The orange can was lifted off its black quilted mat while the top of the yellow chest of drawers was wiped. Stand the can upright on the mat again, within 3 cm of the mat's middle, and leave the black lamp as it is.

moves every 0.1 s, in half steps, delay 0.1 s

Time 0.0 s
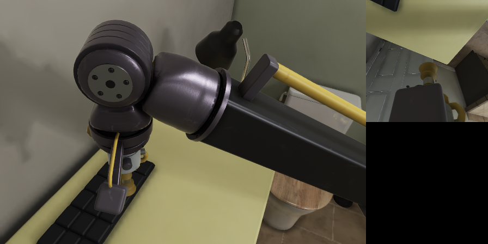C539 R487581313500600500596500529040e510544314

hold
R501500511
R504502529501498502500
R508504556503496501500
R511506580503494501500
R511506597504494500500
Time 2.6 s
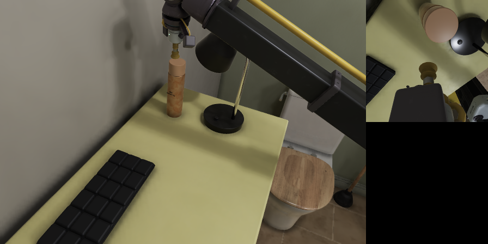C539 R503590436503598518582487556040e522551417

R507502548504496498500
R505502527502498499500
hold
R501500502
hold
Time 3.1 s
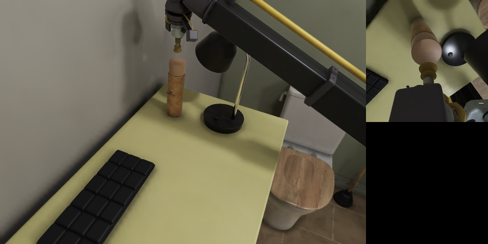C539 R504590443504598520581486557040e523552423

hold
R502512504500500500460
R502524508
R502534508
R501538506
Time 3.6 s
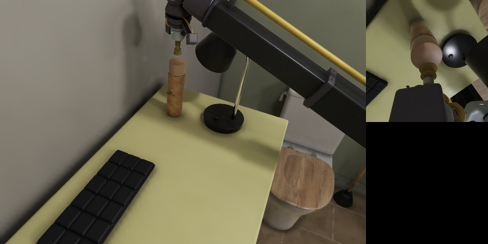C539 R504594444504598520581485557000e523556424

R501534502
R501526502
R500518500
R500514500
hold
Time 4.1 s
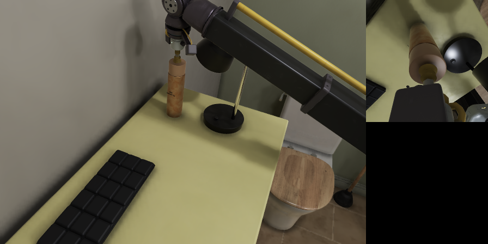C539 R504600445504598520581486557000e523561424

R500506500
R499496498
R497482495
R494460488
R492448484
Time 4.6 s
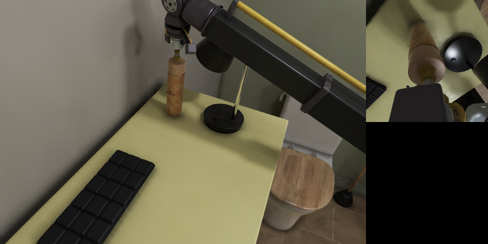C539 R504595443504598519581486557000e523558423

R492454484
R494466488
R496484493
R498494496
hold
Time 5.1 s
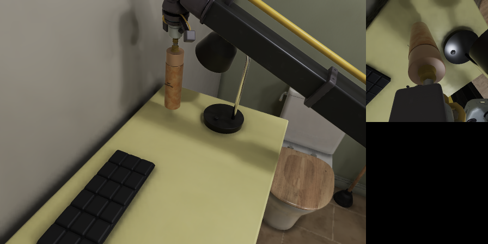C539 R502590441504598519581486557000e521551421

hold
R492500484502498499500
R484500463502494499500
R472500436500492500500
R464498415501490502500
R457498403501490502500
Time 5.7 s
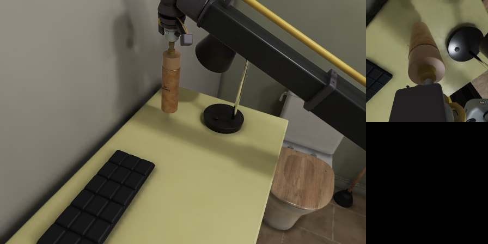C539 R498590431503598520578485561000e517552409

R456500397500488500500
R455500393498488501500
R454500396498488501500
R455498397500488500500
R455498395500488500500
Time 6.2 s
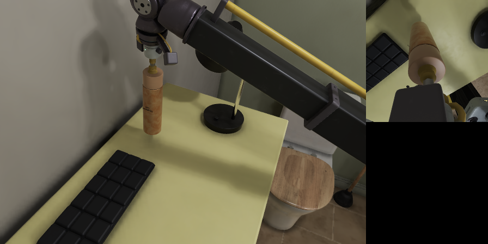C539 R486590404500598519571486569000e507551385

R455500395500488500500
R456500397500488500500
R455500397500488500500
R455498397498488501500
R456500397498488501500
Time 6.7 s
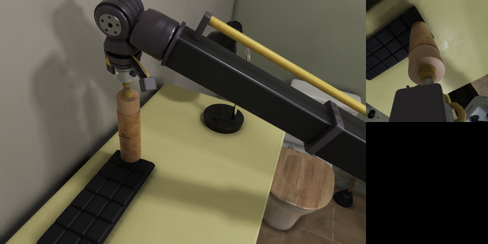C539 R473589374498598519563487577000e497551361

R459500402499490498500
R463504413499492498500
R470508432500492500500
R485520461
R494528483
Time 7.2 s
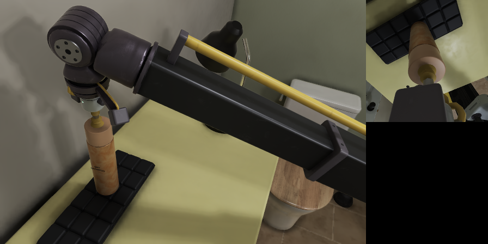C539 R465591355497598518557487581000e490553343

R498526496
R500518500500500500530
R502510499
hold
hold
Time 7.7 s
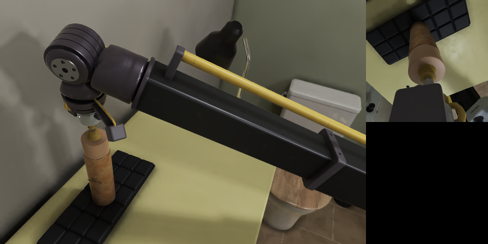C539 R465595354497598518557487581040e490557342

hold
hold
hold
hold
R501488502
R503470501
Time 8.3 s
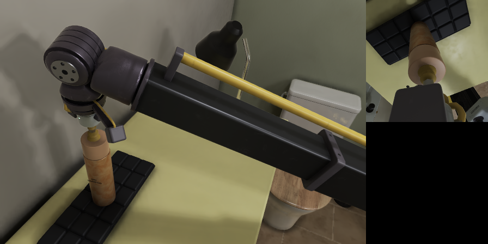C539 R465595354497598518557487581040e490556342

R509442500
R520420499501500502500
R532412497
R538424496
R537446497
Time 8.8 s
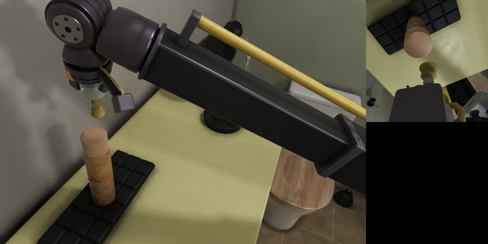C539 R470577353496598519557487581040e495540342

R530466498499500503500
R518484500
R506496499500500500500
R500500500
hold
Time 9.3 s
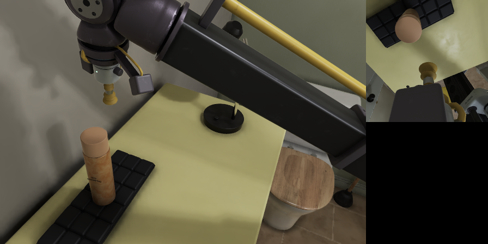C539 R474572353495598518557487581040e499536341

hold
hold
hold
hold
hold
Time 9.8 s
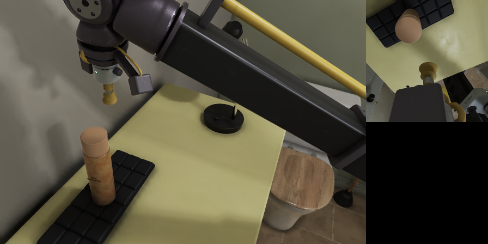C539 R475572353495598518557487581040e499536342

hold
hold
hold
hold
hold
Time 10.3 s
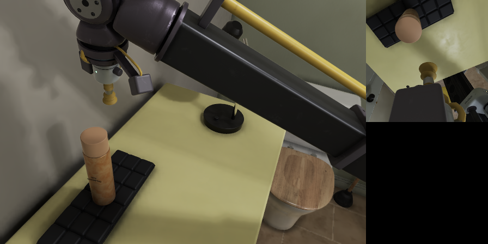C539 R475572353495598518557487581040e499536342

done
